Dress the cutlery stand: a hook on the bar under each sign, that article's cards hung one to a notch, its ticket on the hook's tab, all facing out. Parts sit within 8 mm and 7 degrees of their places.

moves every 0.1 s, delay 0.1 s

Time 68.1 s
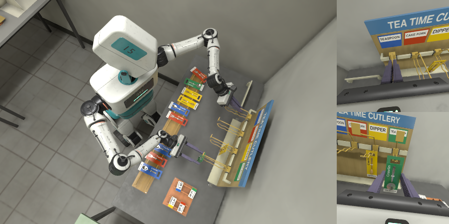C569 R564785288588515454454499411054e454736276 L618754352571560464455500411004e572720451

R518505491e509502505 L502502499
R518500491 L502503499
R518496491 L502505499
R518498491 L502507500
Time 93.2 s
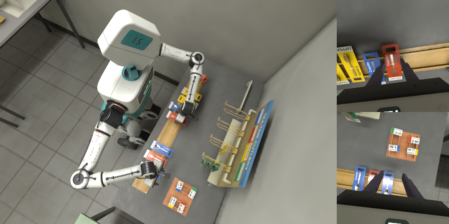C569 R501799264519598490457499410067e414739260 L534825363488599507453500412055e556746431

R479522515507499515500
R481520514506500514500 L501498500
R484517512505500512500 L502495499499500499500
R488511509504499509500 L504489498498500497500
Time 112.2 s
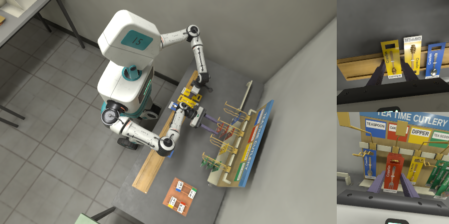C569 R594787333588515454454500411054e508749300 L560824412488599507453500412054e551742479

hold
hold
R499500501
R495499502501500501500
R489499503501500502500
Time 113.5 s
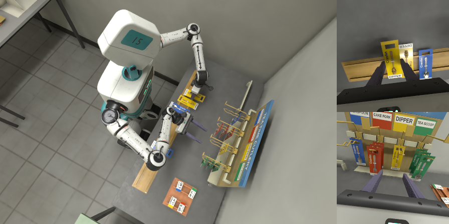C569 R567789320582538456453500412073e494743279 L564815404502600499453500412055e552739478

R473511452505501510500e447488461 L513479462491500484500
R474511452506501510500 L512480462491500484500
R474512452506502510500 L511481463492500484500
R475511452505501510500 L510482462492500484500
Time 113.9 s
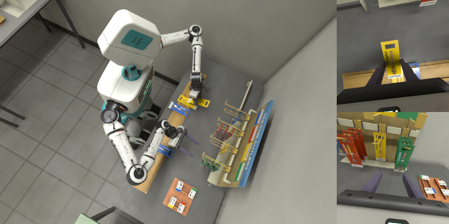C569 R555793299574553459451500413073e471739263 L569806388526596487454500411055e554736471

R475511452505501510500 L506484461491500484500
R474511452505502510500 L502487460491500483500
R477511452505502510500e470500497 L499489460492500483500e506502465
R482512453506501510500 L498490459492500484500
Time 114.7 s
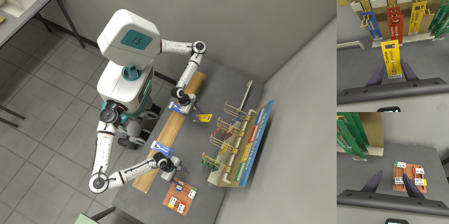C569 R539804259553578468448500414073e434737256 L570795352567566466454501411055e558738441

R529515467505501509500 L496490459492501483500e491509455
R524514472504501507500 L496490459492501484500e489508458
R517510480502501505500 L498490460492500484500e487511461
R510506489501500503500 L500491461492500484500e485511463
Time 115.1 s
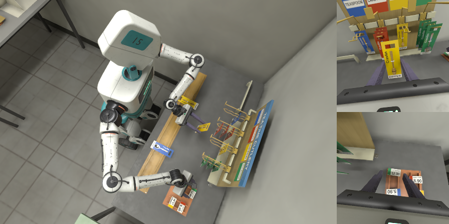C569 R551811244542587474447500415073e449734256 L568790334580543459454500411055e555742422

R505503495 L503494465492501485500e485511469
R502501498500500500500 L505495470493501487500e486507474
R500500500 L504498479496500491500e489507482
L503499487498500495500e493506490
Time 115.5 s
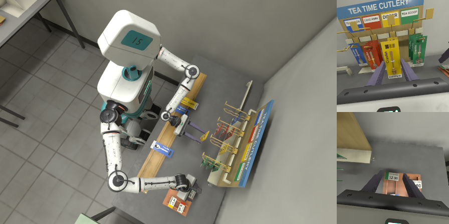C569 R554812240540588476447500415073e454735257 L569787318587519455454500411055e548747407

L502500495e498501497
hold
L500500500
hold
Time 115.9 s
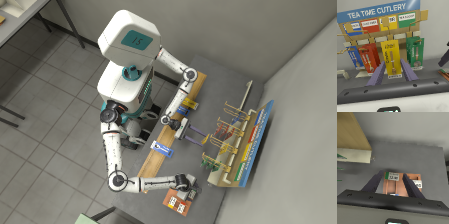C569 R554813240540588475447500415073e454735257 L569787315588514455454500411055e546748405

hold
R499507500 L508500497499501499500
R499514500 L515500493
R499520500 L518502492
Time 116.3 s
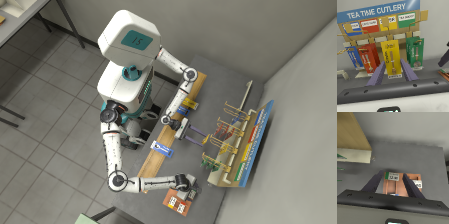C569 R553813240540588475447500415073e454735257 L571787314588513454454500411055e546748405

R499521501 L518504491
R499519501 L519506490e498502497
R500515500500500500484 L518506490e497501495
R500509500 L517500491e499500499
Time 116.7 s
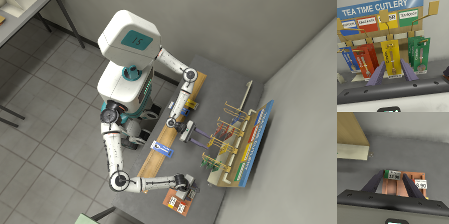C569 R553822241540588475447500415073e455738257 L579789310588513454454500411055e545749405

R500504500 L517495492e500497499
L519498492e499499498
L517504491500500500512e497504497
L510506494e497504497
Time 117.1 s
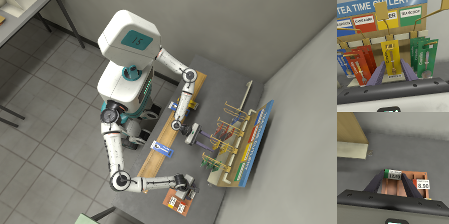C569 R553825241540588475447500415059e456739257 L587788306588513454454500411055e545749404

L503505498e498502497
hold
hold
R500497500
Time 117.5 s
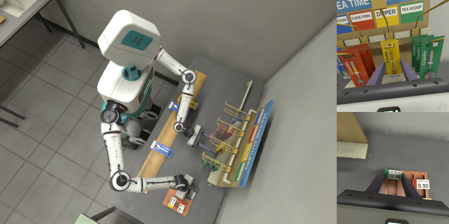C569 R553825241540588475447500415059e456739257 L589790305588513454454500411055e544750402

R500493500500500499500 L499500501
R500486502498500497500 L497500502501500502500
R498479504496500494500 L493501504502500505500
R494474507494500490500 L485502507505500511500
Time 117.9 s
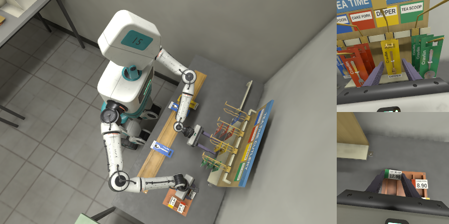C569 R553821241541587474447500415059e454738257 L589791305588514454453500411067e544750403

R490471511493499488500 L478503511508500516500
R488469514492499486500 L474504516510500519500e509481511
R487468516491499484500 L473504520511500522500
R486468517491499484500 L476505525512500523500
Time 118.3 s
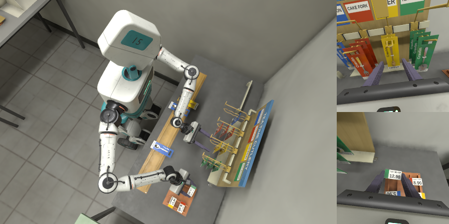C569 R549809245556576466448500415059e440738256 L580792310582537457453500411067e548744407

R486467518491499484500 L480506529512500523500
R486468518491499484500 L484506533513501524500
R485467518490499484500 L486506535513505524500e512490529
R485467518490499484500 L486506536514513522500e512491535
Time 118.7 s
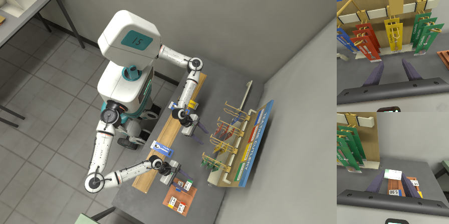C569 R543794253572554457449500414059e426739257 L571794323563570466452500412067e552739416

R488467519491499484500 L485506535515523521500e510493536
R493467519491499484500 L485508535518534520500e508498534
R497466520491499484500 L485509536521542518500
R504465523491499483500 L487511538523546514500
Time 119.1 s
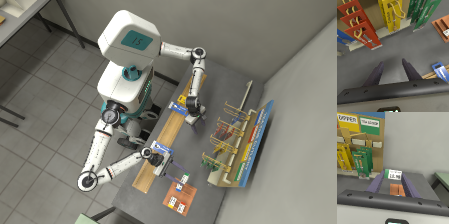C569 R537780262583529452450500413059e419740258 L565796338527592472426501433067e557736432

R508467524491499483500 L488512539524548510500
R511467524491499483500 L490510539524548505500
R511466525491499483500e538507496 L492509538521548500500
R511466525491499483500e541506498 L494509537515548498500e501495504
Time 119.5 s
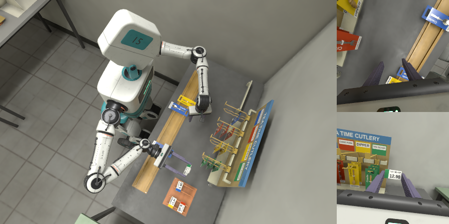C569 R540765272587501451451500413059e429741256 L560801355501600498400501499067e557736432

R511467525491499484500e542507501 L495509535509549497500e504494518
R514471525491500484500 L495509533504549498500
R517476524491500484500 L494510532502548499500
R519482522492499485500 L494510532501548500500
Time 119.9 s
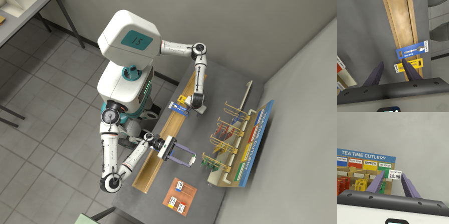C569 R546751283585473454452500412059e447745256 L557805371509599510425501567067e558734439

R518488519493499487500 L493510531500548500500
R513494514495499491500 L493509530500548501500e496502544
R508497509497500495500 L493509530501547501500e492500543
R504499504499500498500e508503503 L493509528501543500500e490501540
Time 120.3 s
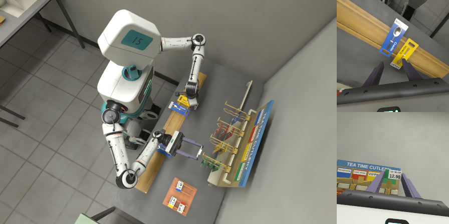C569 R553745291578452459453500411059e463749260 L555809384514599501489501599067e558736458

Re503499501 L494507524501537500500e490503535
L496504516500527500500e492501525
L497504510500516501500
L499502504500507500500
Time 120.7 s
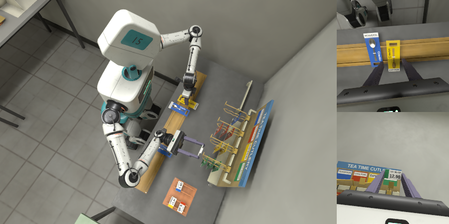C569 R554745293577450460453500412059e465749261 L552812395513599493543500590067e554736473

L499501501500502500500
hold
hold
hold
R505505497
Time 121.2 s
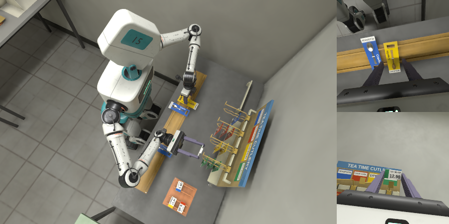C569 R554745292577451460453500411059e465749261 L552813396512599493549500587067e553737475

R511509495499500499500
R512509495
R509506495
R505503497
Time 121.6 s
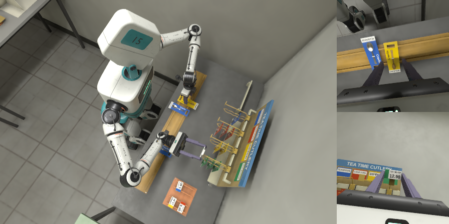C569 R558748291577450460453500412059e466751262 L552813396512599493549500587067e553737475

R503503499
R502505500
R501507499
R501508499
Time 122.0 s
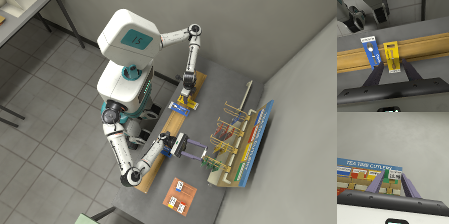C569 R559749290576449460454500411059e467751262 L552813396512599493549500587067e553737475

R500508500
R500507500
R500506500
hold
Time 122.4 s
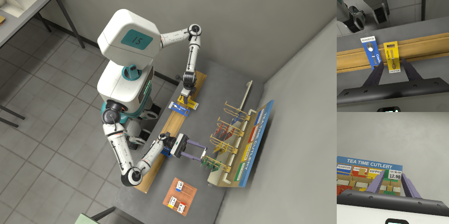C569 R559753290577450460454500411059e467753263 L552813396512599493549500587067e553737475

hold
hold
R500500500500500500514 L500507500501500500500
L500514500
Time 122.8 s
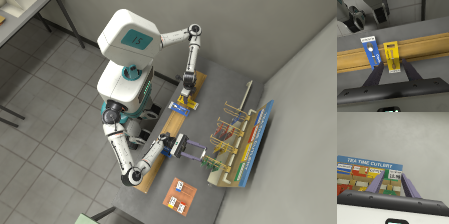C569 R559754290577450460454500411059e467754263 L552813396512599493549500587067e553737475

L500519500
L500520501
L500518501
L500515500500500500485
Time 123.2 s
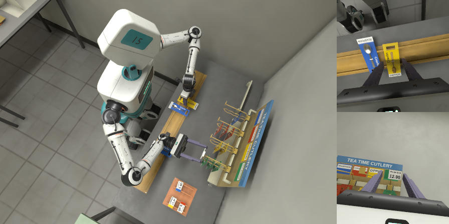C569 R559754290577450460454500411073e467754263 L552820396512599494549500587067e554740473

R496500501 L500510500
R492501503501500501500 L500504500
R486503504503500505500e494496496 L500501500
R482505502504500508500
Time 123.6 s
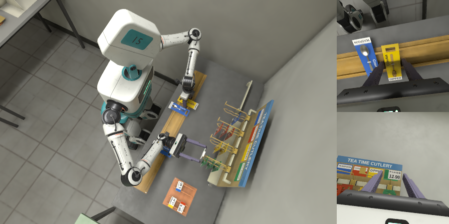C569 R557754291577451460454500411073e467754263 L552825396512599494549500587066e554743473

R482510495505500511500
R484515487507500514500
R487518480508500516500
R489520476508500517500
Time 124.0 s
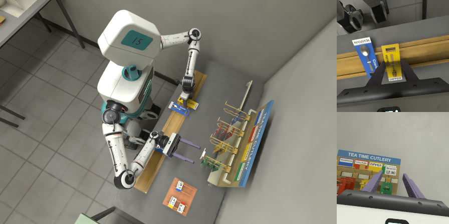C569 R550758289584468456454500411073e457751259 L552825396512599494549500587054e554743473

R489521475509500517500 L501497500
R489521475509500516500 L501494499500498500500e501494499
R489521475508500517500 L503488497500491500500e503490495
R488521474508500517500e455486502 L505484494500483500500e505493490
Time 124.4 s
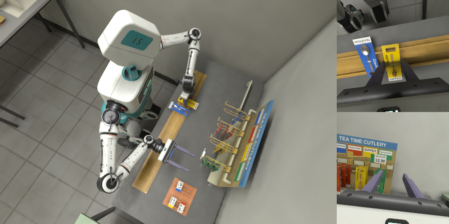C569 R545767278589496454454500411073e439744256 L552824396512599494548500588054e554742473

R488521475509499517500 L507482489500472500500e506496482
R488521475509500517500 L508482485500463500500e508494474
R490523475509500517500 L509483481500457500500e509494468
R492522475509500517500 L510484478500454499500
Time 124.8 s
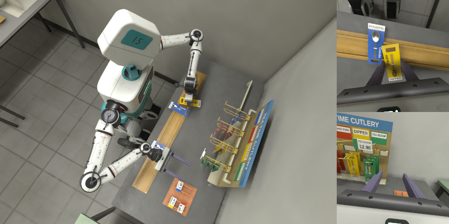C569 R539776267586524455454500411073e421739258 L555816391513599499510500600054e556739466

R495521475508500517500 L509485478500453499500
R498520475508500517500 L509484478500453499500
R500521475509500518500 L508485478500453500500
R501521475509500518500e507498498 L508485477499453500500e501494470
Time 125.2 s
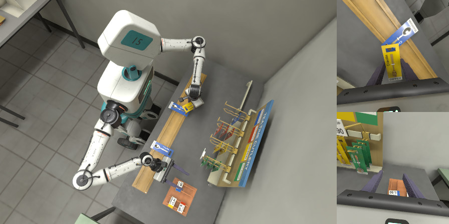C569 R537786255577550460454499411073e415739259 L559809382511599509443500582054e558738451

R500522475509500517500e517496496 L507486475496453501500e500494477
R500521475508500517500e511495497 L505487474493453502500e499498486
R500520476508500517500e525495496 L503489471487453501500e499502499
R499520476508500518500e530495496 L502491468481453499500e502506510
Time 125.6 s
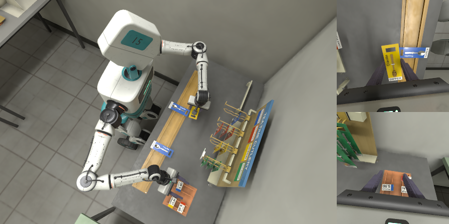C569 R537794244561573469455500411073e421737258 L561803371502600509403500524054e558736440

R499519476508500518500e534494496 L503491466477453495500e501505516
R499519475508500517500e537494498 L503491466476454491500e500503512
R499518475508500517500 L504490467478456488500
R499517476508500516500 L505490470480458485500
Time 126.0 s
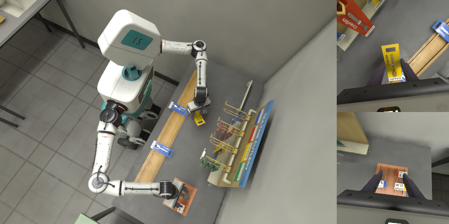C569 R537803233539590480455500411073e436735256 L562799356513597480411502454054e559737444

R498516478507500515500 L506490471482464482500
R498513480506500513500 L505489471484472480500
R499509485504500510500 L504487470485483479500
R500506490502500506500 L504487469487493478500
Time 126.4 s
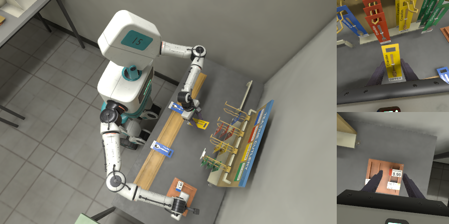C569 R536810224518598492456501410073e455735257 L564794343550582471448502415054e557738433

R499503495e509500502 L504487470488498478500e492501469
Re501500500 L504487470488499477500e489501469
L505488469488500477500
R500500499 L507490470489501478500
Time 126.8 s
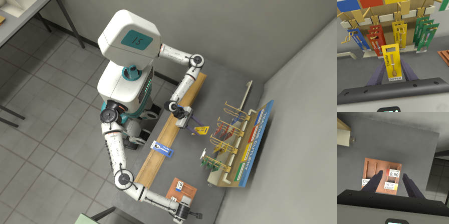C569 R536811221513599494456501410073e460735259 L566789330575554462454500411054e553739419

L508492474490501480500
L508494478491500482500
L506496484493500487500e490507483
L503498490496501492500
